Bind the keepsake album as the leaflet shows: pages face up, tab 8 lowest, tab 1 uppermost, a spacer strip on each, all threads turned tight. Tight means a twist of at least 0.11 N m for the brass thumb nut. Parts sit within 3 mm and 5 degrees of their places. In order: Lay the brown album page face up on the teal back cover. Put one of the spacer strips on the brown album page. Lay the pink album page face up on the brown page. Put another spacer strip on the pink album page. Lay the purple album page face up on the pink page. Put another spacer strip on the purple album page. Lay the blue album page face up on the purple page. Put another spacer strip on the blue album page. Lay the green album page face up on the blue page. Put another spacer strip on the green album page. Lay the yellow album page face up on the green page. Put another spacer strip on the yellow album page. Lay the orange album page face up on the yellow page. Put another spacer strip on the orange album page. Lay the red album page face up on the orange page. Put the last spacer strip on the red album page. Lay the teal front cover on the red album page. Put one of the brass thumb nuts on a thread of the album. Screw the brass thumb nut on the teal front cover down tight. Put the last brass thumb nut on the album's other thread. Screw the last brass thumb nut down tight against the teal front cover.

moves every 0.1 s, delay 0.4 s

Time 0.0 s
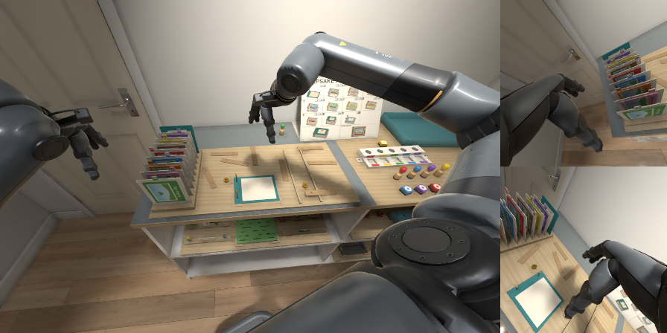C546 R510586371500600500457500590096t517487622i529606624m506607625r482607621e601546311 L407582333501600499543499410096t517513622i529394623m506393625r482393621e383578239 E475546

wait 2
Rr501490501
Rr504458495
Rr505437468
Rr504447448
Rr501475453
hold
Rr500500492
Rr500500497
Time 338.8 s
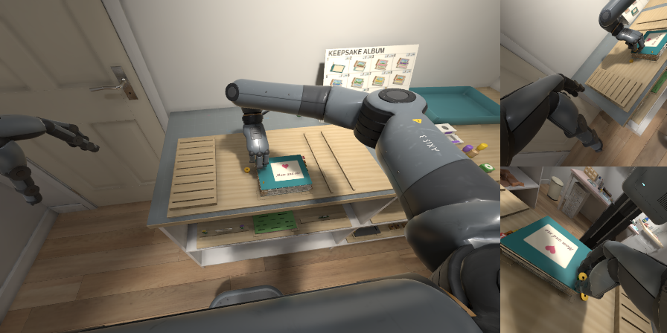C552 R508628354500600501516501401014t517531623i525562624m506562624r487541559e564558321 L417570301500600500480500402096t517513622i529394623m506393625r482393621e399516191 E492552

R500500499500544501500t501509498i500496499m500495498r500501500
R500500499500551501500t501508498i500497499m500496498e540496489
R500500500500554501500
R500500500500553501500t501509498m500495498
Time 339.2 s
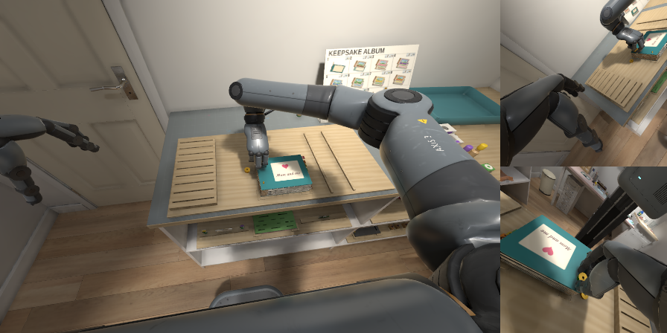C552 R508628354499600502503502400014t517531623i525562624m506562624r487542557e567558321 L417570301500600500480500402096t517513622i529394623m506393625r482393621e399516191 E492552

R500500500500550502500t501510497i500496499e539488480
R500501500500544502500i500495499m500494498
R500500500500538501500
R500501501500533500500
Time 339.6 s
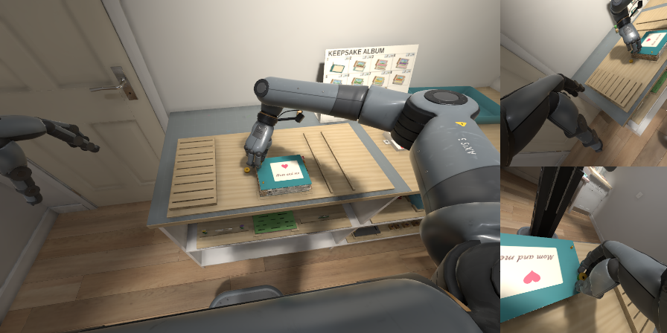C552 R508628354500600502436502423014t517531623i525562624m506563624r486543557e582556316 L417570301500600500480500402096t517513622i529394623m506393625r482393621e399516191 E492552

R500501501501529500500e512484490
R500501502501526501500
R500501502500524501500
R501501502500523500500
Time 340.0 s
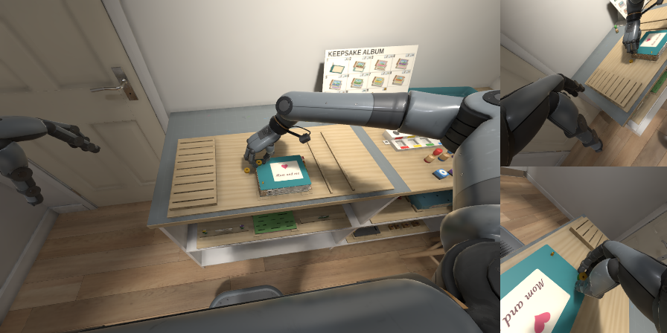C552 R508628354500600501401500485014t516532623i525562624m506563624r486543557e598550308 L417570301500600500480500402096t517513622i529394623m506393625r482393621e399516191 E492552

R501501502500523500500
R501501502500525501500
R501501502501528501500
R501502502501531500500
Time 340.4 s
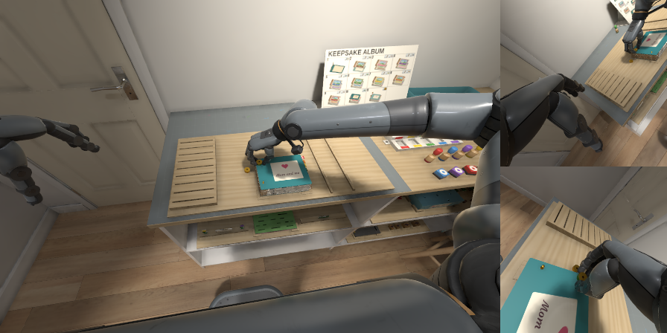C552 R508628354500600502402499519014t517531623i525562624m506562624r486543557e601545305 L417570301500600500480500402096t517513622i529394623m506393625r482393621e399516192 E492552

R501502503500533500500
R501502503500535500500
R501502503501539500500
R502502503501544500500
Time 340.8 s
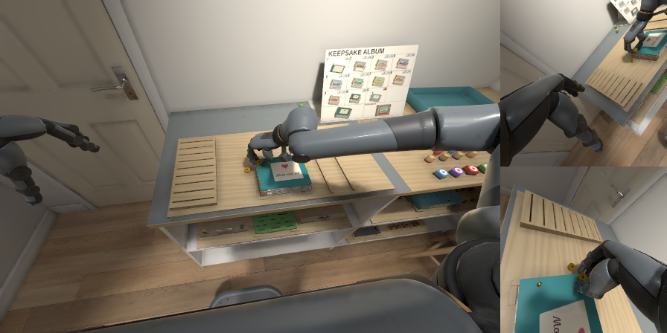C552 R507628354499600501415499553014t517531623i525562624m506562624r486543557e604548302 L417570301500600500480500402096t517513622i529394623m506393625r482393621e399516191 E492552

R502502503500549500500e474522518
R502502503500553499500
R502501502500553499500e460522522
R502501502500547499500
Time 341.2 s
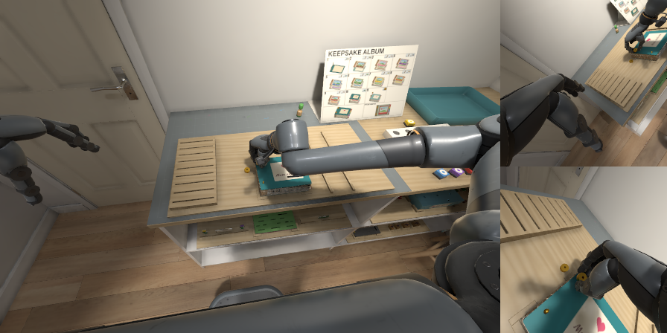C552 R507628354499600501453498588014t516531623i525562624m506561624r486543557e604557303 L417570301500600500480500402096t517513622i529394623m506393625r482393621e399516192 E492552

R502501501500537498500t503512498m500497499
R503501501500524498500
R502501500500511499500
R502501500
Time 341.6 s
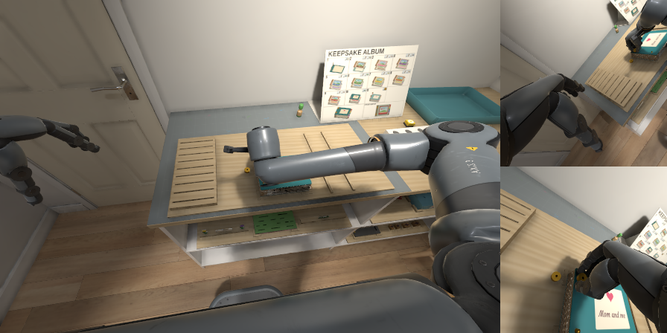C552 R507628354498600501526499597014t516530623i525561624m506561624r486543557e591567311 L417570301500600500480500402096t517513622i529394623m506393625r482393621e399516191 E492552

hold
Rt502511497
Rt501505498i500498499m500498499
Rt499500500i500501500m500501500
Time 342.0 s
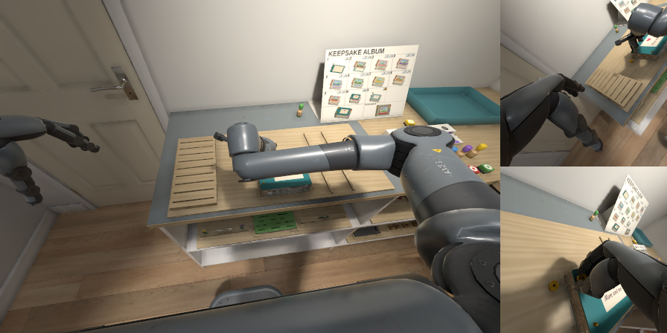C552 R507628355498600502559499580014t517530624i525561624m506561624r486543557e583572314 L417570301500600500480500402096t517513622i529394623m506393625r482393621e399516191 E492552

Rt500499500
Rt500499500i500502500m500502500
Rt500499500i500503500m500503500
Rt500497500i500504500m500504500
Rt500495499i501505500m500506500r500498504
Rt500495499i500504500r500498506
Ri500503500r500498507
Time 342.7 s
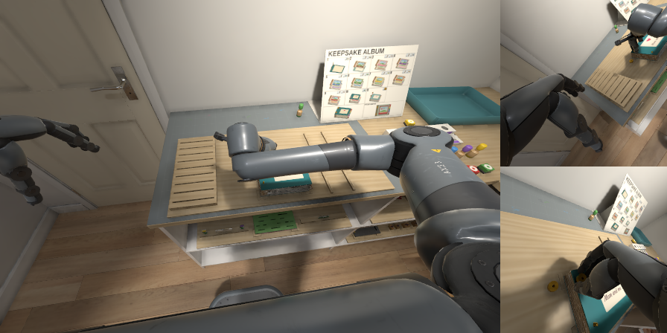C552 R508628355499600502560499580018t517528624i525562624m506563624r486543557e582572314 L417570301500600500480500402096t517513622i529394623m506393625r482393621e399516191 E492552

Rr500499506
R500500500500493500500
R500500500500482500500t500501501i500501501e513488497
R501500500500470499500i500501501r500500501
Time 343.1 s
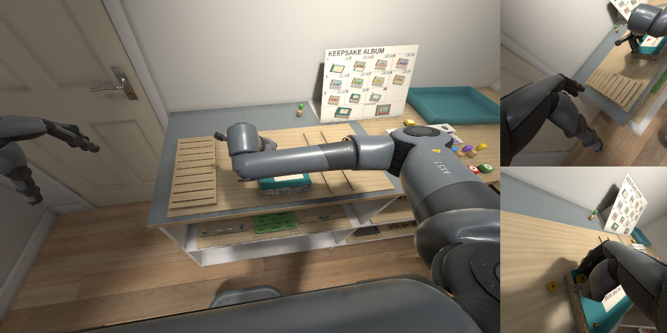C552 R508628355499600502560499580027t517524623i525568624m506569624r487541561e582572313 L417570301500600500480500402096t517513622i529394623m506393625r482393621e399516191 E492552

R501501500500460499500
R501501500499453500500t500506499i500497499m500497500
R501502499499449500500t500501500i500500499m500500501e536477479
R501502499500448500500
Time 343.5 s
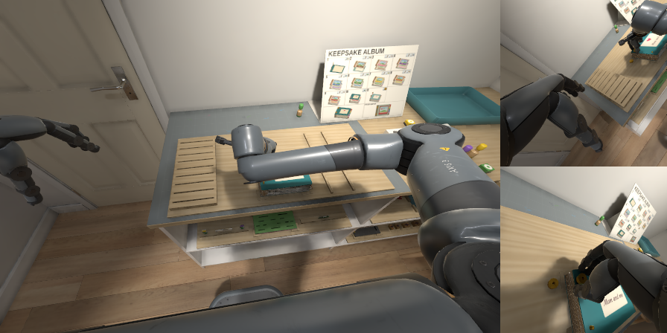C552 R508628355499600502544499590030t517523624i526569625m506569624r487540566e585570313 L417570301500600500480500402096t517513622i529394623m506393625r482393621e399516191 E492552

R502502500500449500500t499498500m500501500
R502501500499452500500t498497500
R502502500499456500500e505471497
R502501501500461501500t498496501
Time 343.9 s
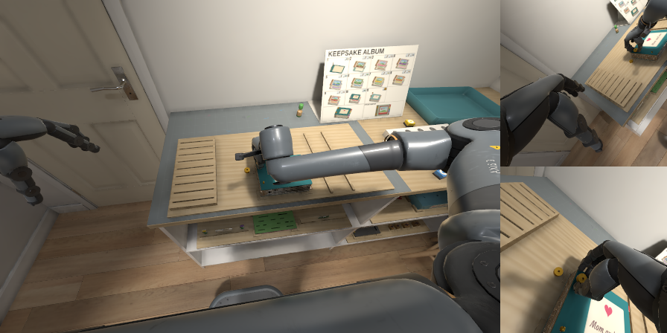C552 R507628354500600502475498597025t518527623i525568624m506568625r487540566e598562307 L417570301500600500480500402096t517513622i529394623m506393625r482393621e399516191 E492552

R502501502500466501500
R501501502500469500500
R501501501500472500500t498497500
R501501500499472500500
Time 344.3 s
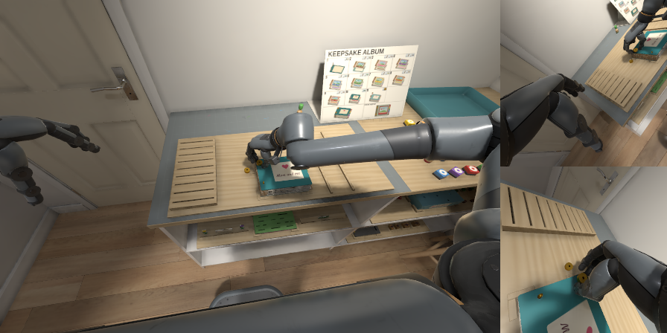C552 R507629354500600502415499553027t517526623i526569624m506569624r487540566e604548303 L417570301500600500480500402096t517513622i529394623m506393625r482393621e399516191 E492552

R501501500499471500500
R500501499499468500500
R500500499499463500500
R499500500499456500500t499500500
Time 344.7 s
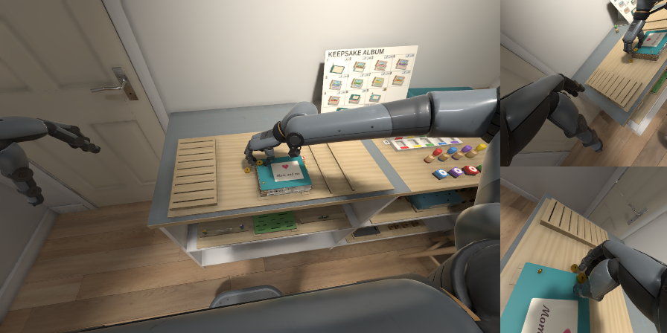C552 R508629354500600503402499518028t517524624i526569624m506569624r487540566e600543305 L417570301500600500480500402096t517513622i529394623m506393625r482393621e399516191 E492552

R499500500500451499500t500501500e465517521
R499500500500448499500t501501500
R500499500499447499500t501501500e455508520
R500499500499448499500t501501500i500499501
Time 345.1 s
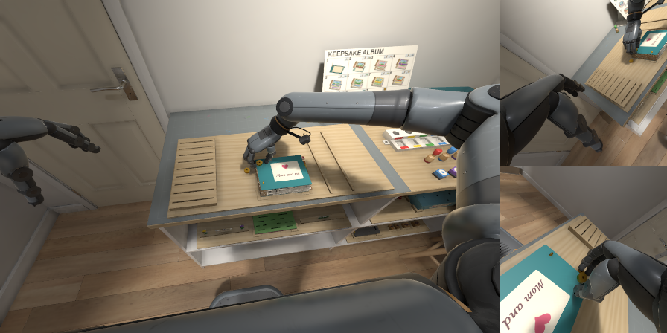C552 R508629354500600502405500468030t516523624i526569624m506569624r487540566e595549309 L417570301500600500480500402096t517513622i529394623m506393625r482393621e399516191 E492552

R500499500500450499500
R500499500500456499500e466503508
R500500500500465498500
R500500500500477498500
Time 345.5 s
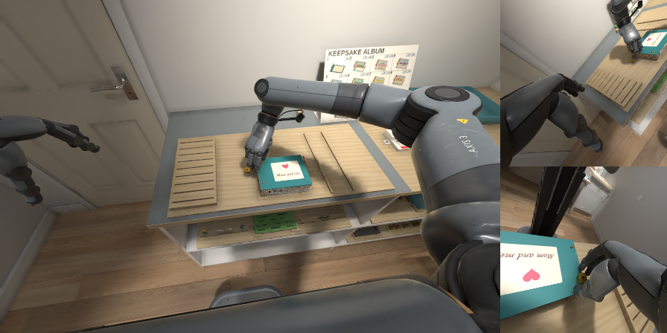C552 R508628354499600502454502411029t516524624i526569624m506569624r487540566e580554317 L417570301500600500480500402096t517513622i529394623m506393625r482393621e399516191 E492552

R500500500500490499500
hold
hold
hold
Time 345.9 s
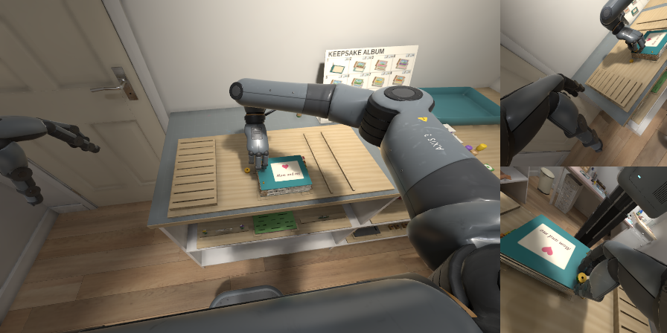C552 R508629354499600502512502401028t517524624i525569625m506569624r487540566e566557321 L417570301500600500480500402096t517513622i529394623m506393625r482393621e399516191 E492552

Rt500505500i499493499m500495500
hold
Rt500505500m500495500
Rt500504500i500496500m500495500
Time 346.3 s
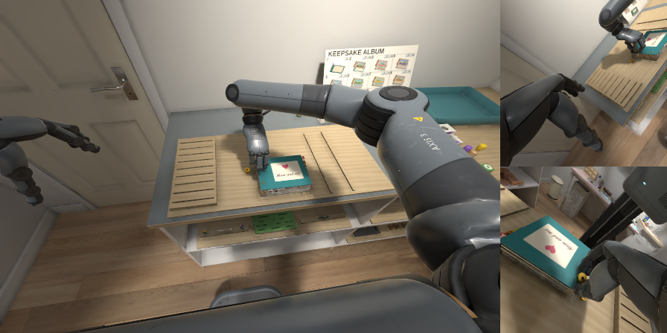C552 R508628354499600502516502401028t517524624i525569625m506569624r487540566e564557321 L417570301500600500480500402096t517513622i529394623m506393625r482393621e399516191 E492552

Rt500504500i500501500m500495500
Rt500499500m500495500
Rt501503499i500498499m500499499
Rt501507498i500496499m500498498r500500498
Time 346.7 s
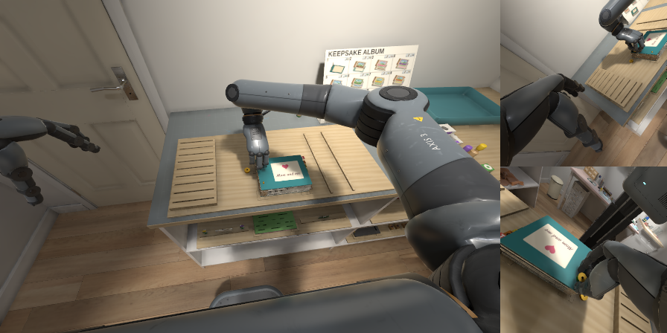C552 R508628354499600502516502401018t517529624i525563624m506563625r487540566e564557321 L417570301500600500480500402096t517513622i529394623m506393625r482393621e399516191 E492552

Rt501507498r500500497
Rt500505499i500498500
Rt500505499i500497500r500500497
Rt500506499m500497499r500500497
Ri500496499
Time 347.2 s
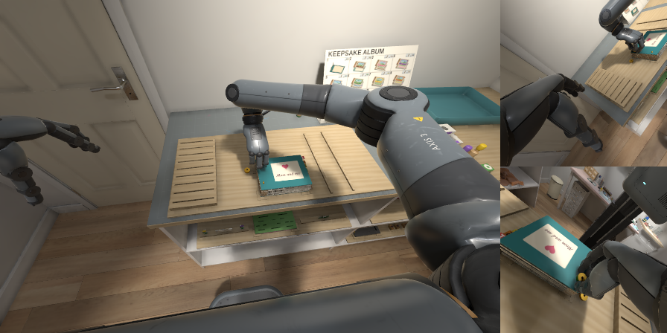C552 R508628354499600502516502401015t517530623i525562624m506562624r487540565e564557321 L417570301500600500480500402096t517513622i529394623m506393625r482393621e399516191 E492552

Rt501508498m500496499r500500497
Ri500496499
Ri500496499m500495499r500501497
Rt501508498
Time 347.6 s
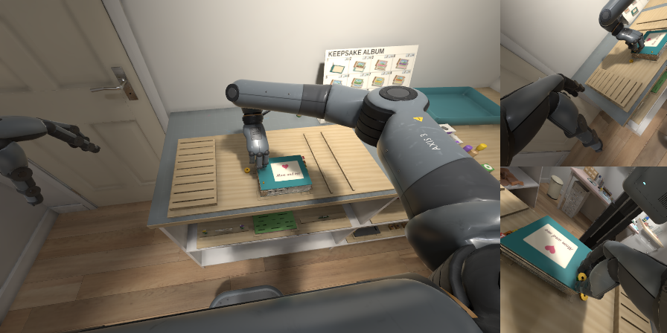C552 R508628354499600502516502401015t516531623i525562625m506562624r487540561e564557321 L417570301500600500480500402096t517513622i529394623m506393625r482393621e399516191 E492552

Ri500495499
R500500500500506500500r500501499
R500500500500516500500t501509498e510498498
R500501500500528501500m500495498r500501499
R500501499500540501500r500501499e529496494
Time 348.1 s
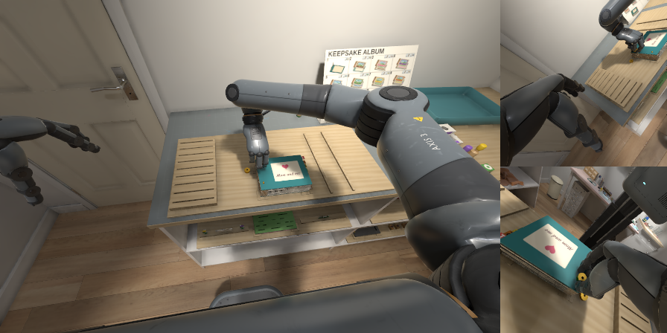C552 R508628354499600502516502401014t516531623i525562625m506561625r487541558e564557321 L417570301500600500480500402096t517513622i529394623m506393625r482393621e399516191 E492552

R500501499500547501500t501510497i500494498
R500501500500550501500m500495498
R500501500500551501500e543492483
R500501500500550501500
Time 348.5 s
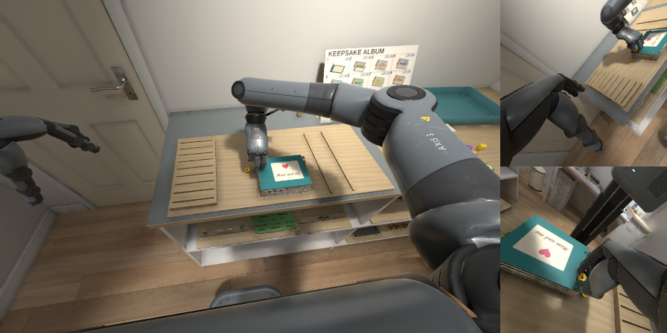C552 R508628354500600502493502400014t516531623i525562625m506561625r487542557e568556321 L417570301500600500480500402096t517513622i529394623m506393625r482393621e399516191 E492552

R500501500500545501500
R500501500500539502500e526486484
R500501500500534501500
R500501501500529500500
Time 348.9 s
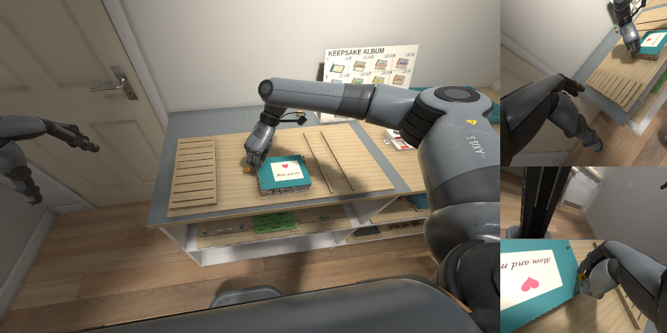C552 R508628354500600502428502431014t516531623i525561625m506561625r486543556e585553316 L417570301500600500480500402096t517513622i529394623m506393625r482393621e399516191 E492552

R500501501501525501500
R500501501501522501500
R500501501500521500500
R500501502500521500500e503489496
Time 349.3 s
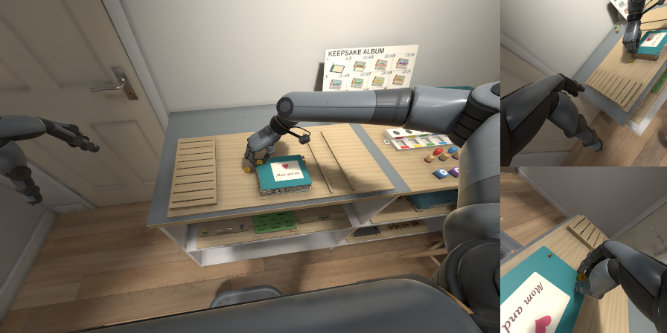C552 R508628354500600502401500484014t516531623i525561625m506561625r486543556e596547309 L417570301500600500480500402096t517513622i529394623m506393625r482393621e399516191 E492552

R501502502500521500500
R501502501500522500500
R501502501500524500500
R501502502501526501500
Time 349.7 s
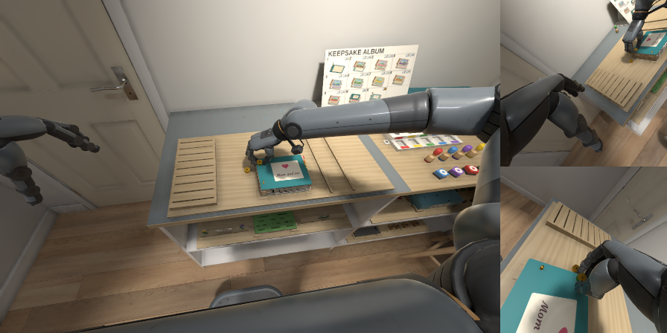C552 R508628354500600502402499519014t516531623i525561625m506561625r486543556e600542306 L417570301500600500480500402096t517513622i529394623m506393625r482393621e399516192 E492552

R501502502501529500500
R501502502500532500500
R501502502500534500500
R501502502501538500500
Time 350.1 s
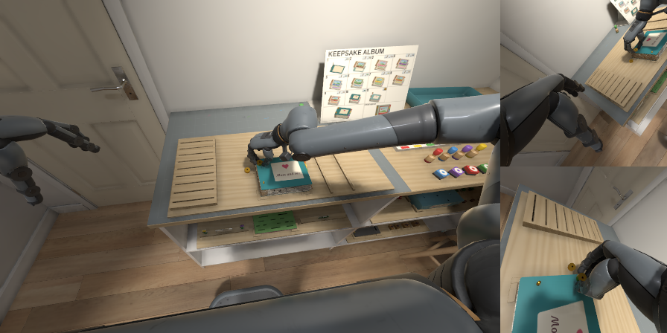C552 R508628354500600501415499553014t516530623i525561624m506560625r486543556e604546303 L417570301500600500480500402096t517513622i529394623m506393625r482393621e399516191 E492552

R501502502501543500500e484519513
R501502502500548500500
R501502502500550499500
R502502502500550499500e463520521
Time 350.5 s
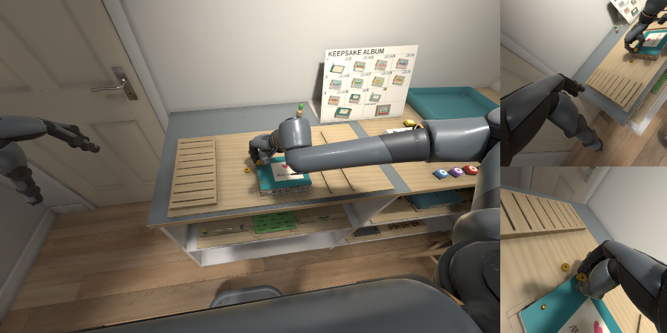C552 R507628354499600501444499583014t516530623i525561624m506560625r486543556e604553303 L417570301500600500480500402096t517513622i529394623m506393625r482393621e399516191 E492552

R502501502500545499500
R501501501500536499500t503511498i500496499
R502501501500524499500
R502501501499511499500
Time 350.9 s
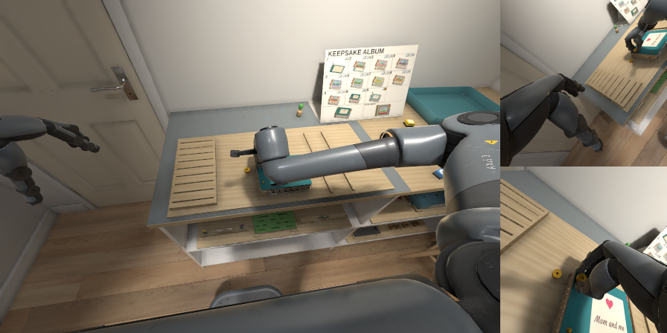C552 R507628354498600502508498600014t516530623i525560624m506560624r486543556e594561310 L417570301500600500480500402096t517513622i529394623m506393625r482393621e399516192 E492552

hold
hold
R501501501t502509498i500497499m500498499
Rt500503500i500499500m500499500
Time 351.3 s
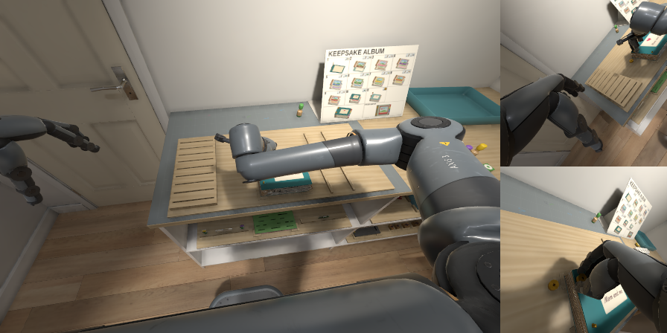C552 R508628355498600502557499582014t516529624i525560624m506560624r486543556e583568314 L417570301500600500480500402096t517513622i529394623m506393625r482393621e399516191 E492552

Rt500499500i500501500m500501500
Rt500499500i500501500m500501500
R501501500500500499500t500498500i500502500m500502500
Rt500498500i500503500m500503500
Rt500495500i501507500m500507500r500499502
Rt500495499m500507500r500499505
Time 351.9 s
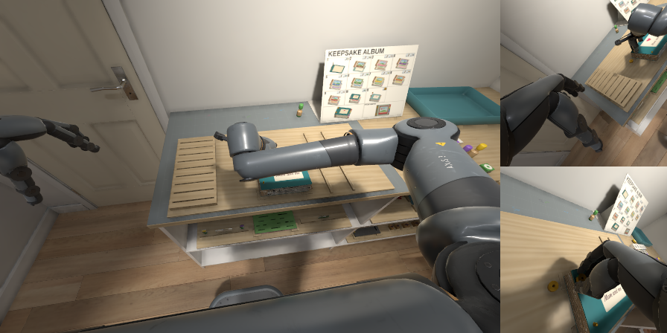C552 R508628355499600502559499580016t516528624i525561625m506560625r486543556e582568315 L417570301500600500480500402096t517513622i529394623m506393625r482393621e399516191 E492552

Rt501495499r500497506
Ri500502500r500498506
R500500500500498500500t500501500r500499505
R500500500500489500500t500503500i500501500r500500504
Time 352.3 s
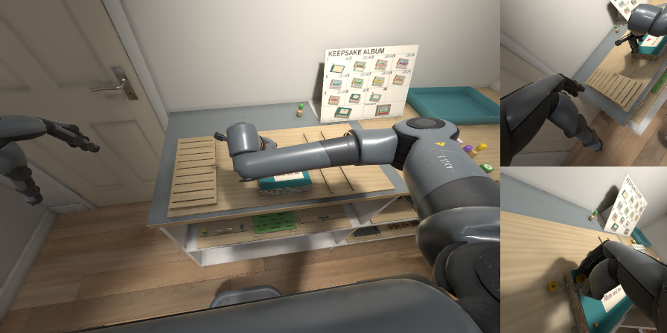C552 R508628355499600502559499580021t516526624i525564625m506564625r486543557e582568315 L417570301500600500480500402096t517513622i529394623m506393625r482393621e399516191 E492552

R500501500500478500500e518489494
R500501500500465500500
R501501500499455499500
R502501499499450499500t499501500e536479480
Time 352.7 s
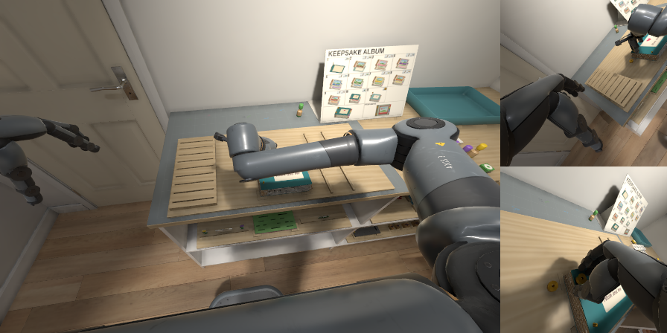C552 R508628355499600502557499582030t517522623i525569624m506569625r487540565e584567314 L417570301500600500480500402096t517513622i529394623m506393625r482393621e399516191 E492552

R502501499500448500500
R501501500500448500500t498500501
R501502499499450500500e518477486
R501501500499454500500
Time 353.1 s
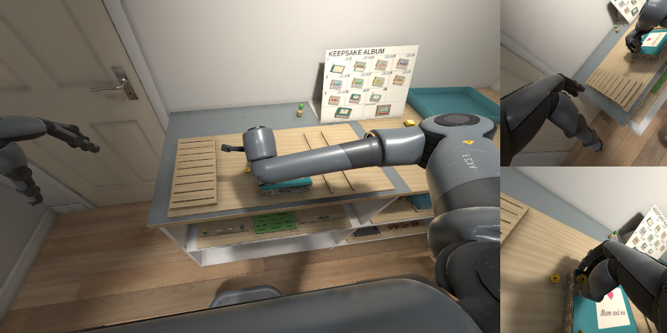C552 R507628355500600502505498600028t518525623i526569624m506569625r487540566e596560308 L417570301500600500480500402096t517513622i529394623m506393625r482393621e399516191 E492552

R502502500499459501500t498498500
R502502501499465501500t498497500e493471504
R502501502500470500500
R501501502500473500500t498496500
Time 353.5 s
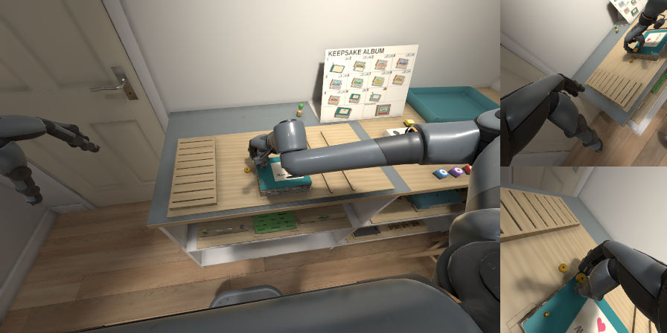C552 R507628354501600502441499581026t517526624i526569624m506569625r487540566e603553303 L417570301500600500480500402096t517513622i529394623m506393625r482393621e399516191 E492552

R501501501500474500500
R501501499500473500500
R500501498499472500500t500498500
R499500499499467500500t500499501
